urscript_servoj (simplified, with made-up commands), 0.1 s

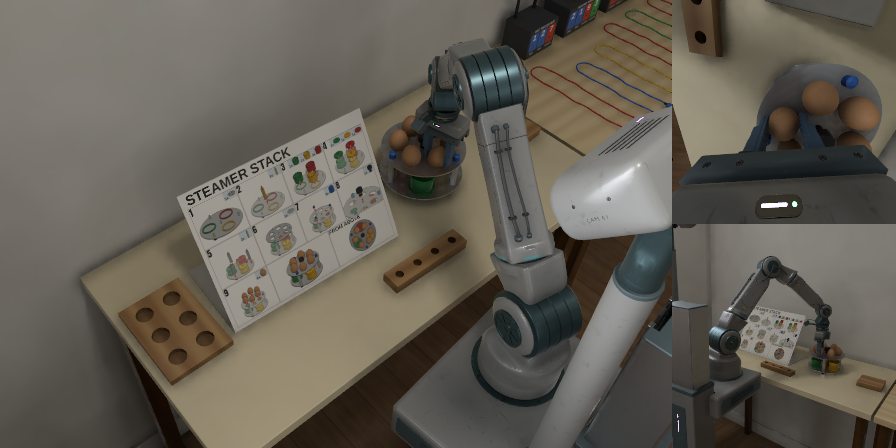R joints 18 32 -22 101 15 49 37, 484 -291 109, 0 -1 -100, 99 12 0, 41. Torso joints 536. Base. Camera -162 700 1187, 46 -48 -75, -72 -70 0
servoj([0.3086, 0.5579, -0.3849, 1.7629, 0.2537, 0.8608, 0.6473])
rq_move(160)
set_torso([0.536])
set_base([0.000, 0.000, 0.0000])

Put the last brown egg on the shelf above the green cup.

rq_move(126)
set_base([0.000, 0.000, 0.0002])
